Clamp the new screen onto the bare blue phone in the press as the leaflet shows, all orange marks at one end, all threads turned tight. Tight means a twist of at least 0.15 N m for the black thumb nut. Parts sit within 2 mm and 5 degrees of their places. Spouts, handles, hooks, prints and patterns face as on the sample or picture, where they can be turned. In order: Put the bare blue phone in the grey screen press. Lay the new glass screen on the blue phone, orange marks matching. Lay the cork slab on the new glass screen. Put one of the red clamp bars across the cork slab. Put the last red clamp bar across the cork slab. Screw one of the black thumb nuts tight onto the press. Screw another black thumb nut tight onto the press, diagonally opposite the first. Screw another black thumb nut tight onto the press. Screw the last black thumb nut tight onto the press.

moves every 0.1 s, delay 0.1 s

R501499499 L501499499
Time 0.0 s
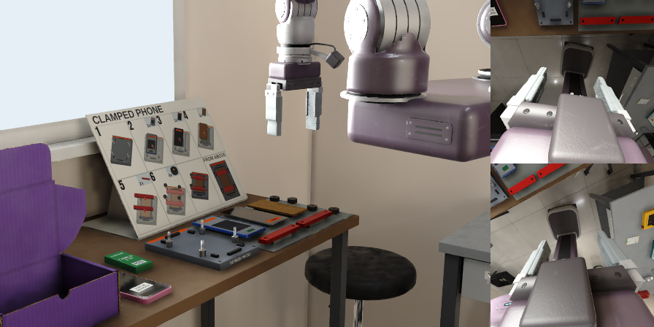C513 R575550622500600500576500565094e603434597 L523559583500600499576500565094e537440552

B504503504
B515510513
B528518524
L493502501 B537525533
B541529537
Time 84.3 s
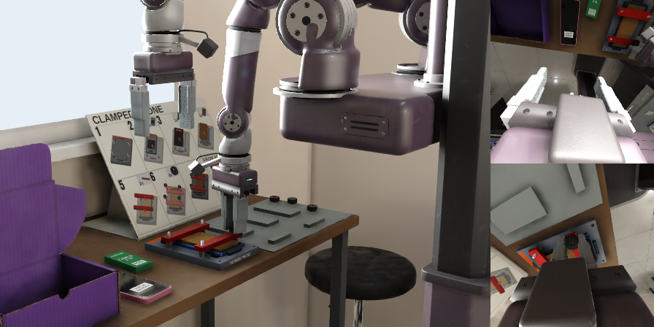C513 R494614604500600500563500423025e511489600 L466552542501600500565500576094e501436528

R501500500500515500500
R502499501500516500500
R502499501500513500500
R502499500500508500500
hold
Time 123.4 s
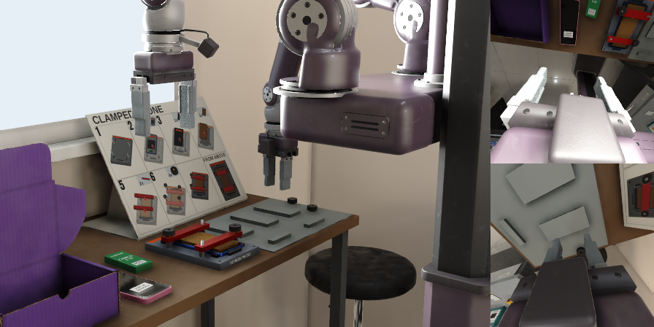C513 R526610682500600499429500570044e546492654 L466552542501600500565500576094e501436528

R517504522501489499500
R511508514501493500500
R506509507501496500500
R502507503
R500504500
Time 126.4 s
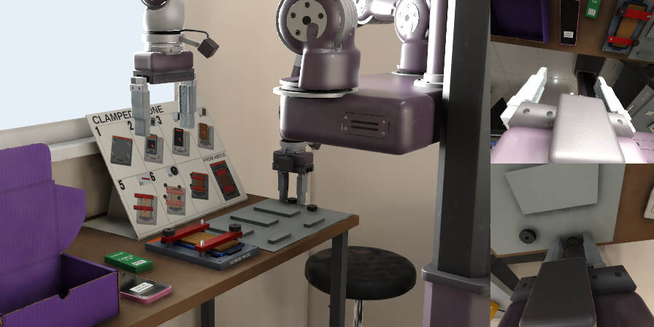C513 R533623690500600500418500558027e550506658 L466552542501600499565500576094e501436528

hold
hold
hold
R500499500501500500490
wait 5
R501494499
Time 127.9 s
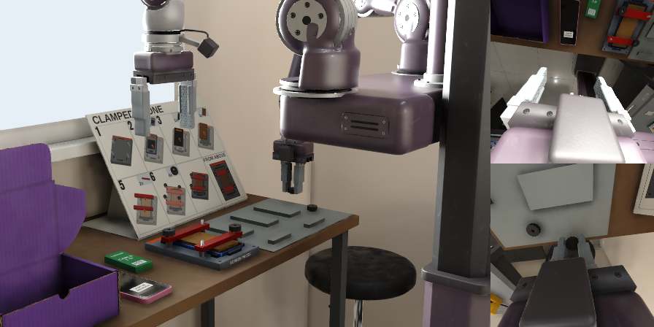C513 R533614690500600500418500557024e550498657 L466552543501600499565500576094e501436528

R476470466499478500500
R466477452499469500500
R461486446500465500500
R460494443499464500500
R459499441499462500500
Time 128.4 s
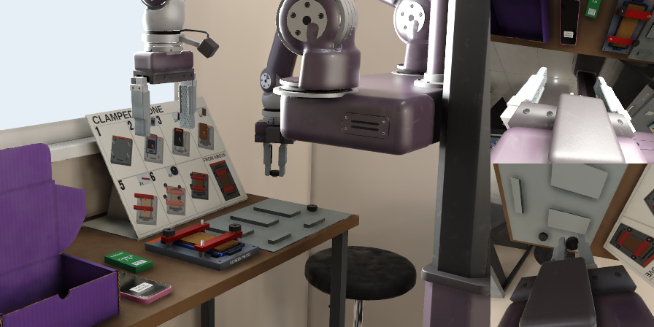C513 R516600667500600501400500509024e535481641 L466552542501600499565500576094e501436528

R459500442499461500500
R459500442499462501500
R460500443499463501500
R462500446499465501500
R464500449499467501500
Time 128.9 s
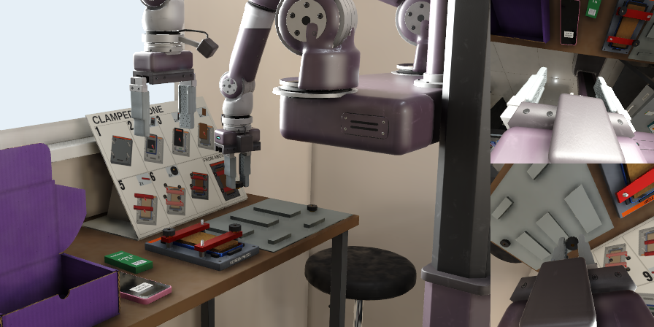C513 R492600637500600501419501442024e520482619 L466552542501600499565500576094e501436528

R471503457499472500500
R477506466499478500500
R484507477499485501500
R491507486500490501500
R496505493500495501500
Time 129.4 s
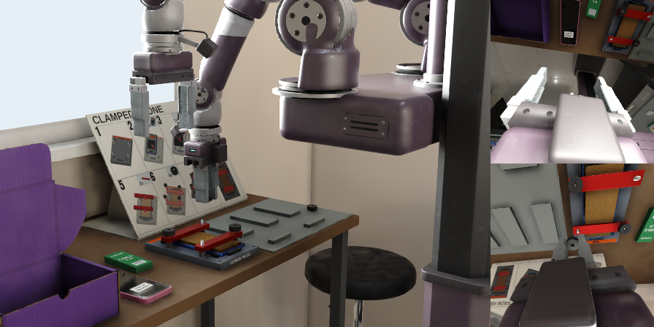C513 R478603619501600500450501414024e514488608 L466552542501600500565500576094e501436528

R499502497
hold
R501500500500499500500
R501499500
hold
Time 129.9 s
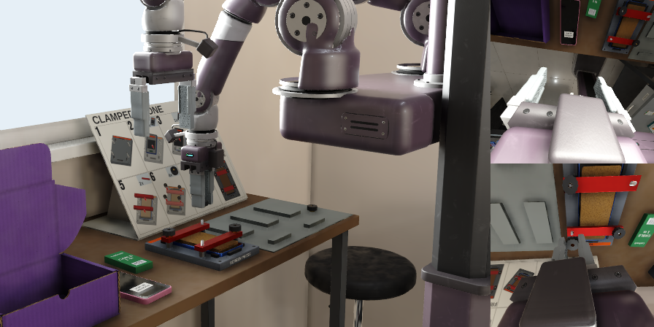C513 R477604617500600500452500412024e514488607 L466552542501600500565500576094e501436528

hold
hold
R502500501
hold
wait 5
R501501500
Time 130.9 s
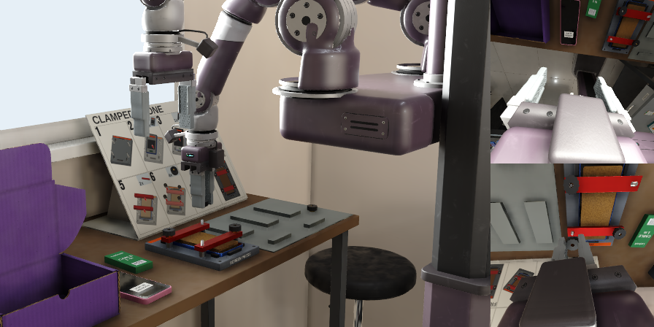C513 R477604618500600500453500412024e514489607 L466552542501600500565500576094e501436528

R501504500
R501509500
R501513500
R501511500
R502509500
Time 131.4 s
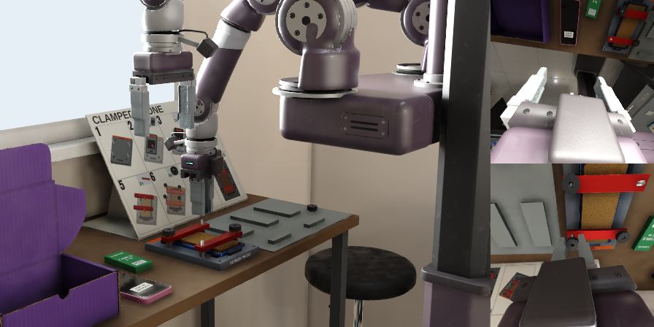C513 R477610618500600500453500412024e513493607 L466552542501600500565500576094e501436528

R501507500
R501505500
R501503500
R502503500
hold
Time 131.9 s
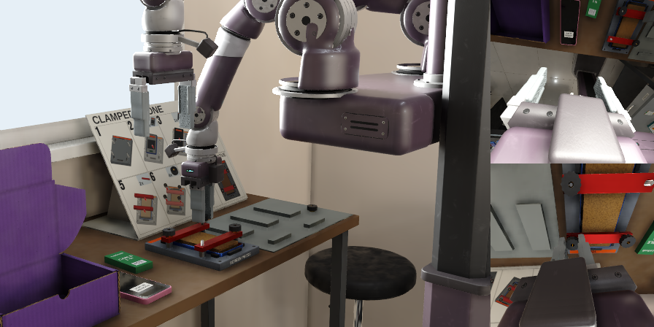C513 R477613618500600500453500412024e512496607 L466552542501600500565500576094e501436528

hold
hold
R502499499500510500500
R502500499500522500500
R501500499500538500500
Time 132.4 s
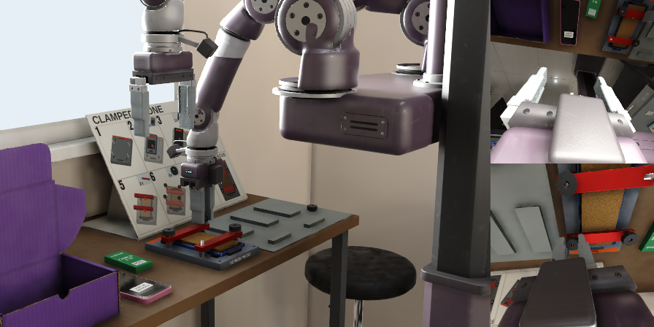C513 R477613618500600500439500421024e512496608 L466552542501600500565500576094e501436528

R501500499500551500500
R501500499500557500500
R501500499500558500500
R501500500500558500500
R501500500500558500500
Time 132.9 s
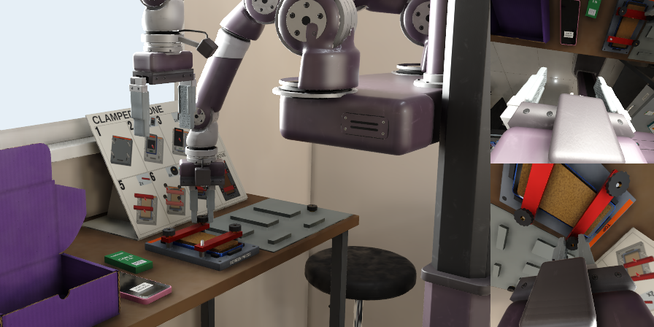C513 R477613618500600500400500502024e513497607 L466552542501600500565500576094e501436528

R501500500500558500500
R501500500500558500500
R501500500500558500500
R501500500500558500500
R501500501500558500500
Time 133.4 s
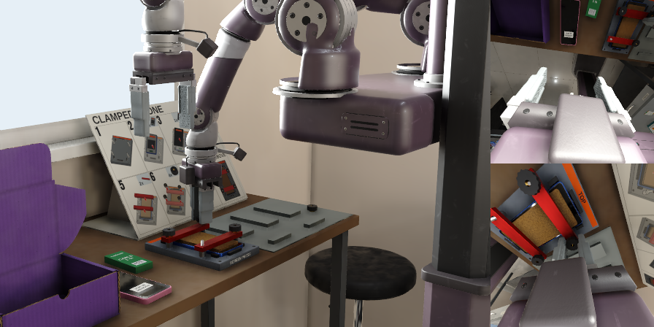C513 R477613618500600500468500595024e513497608 L466552542501600500565500576094e501436528

R501500501500557500500
R501500501500557500500
R502500501500558500500
R502500501500557500500
R502500501500557500500
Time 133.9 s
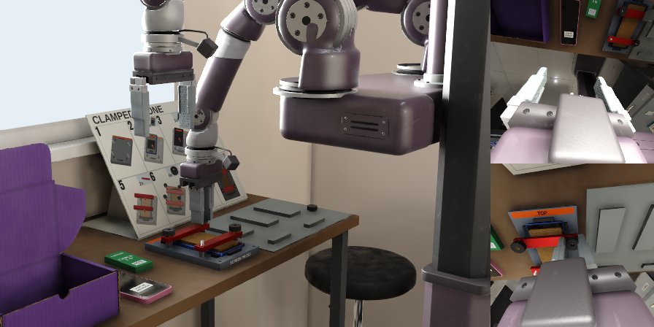C513 R477613618500600500570500572024e513497608 L466552542501600500565500576094e501436528

R502500500500558500500
R502500500500558500500
R502500500500557500500
R502500500500558500500e497499501 Le501500500
R502500500500558500500
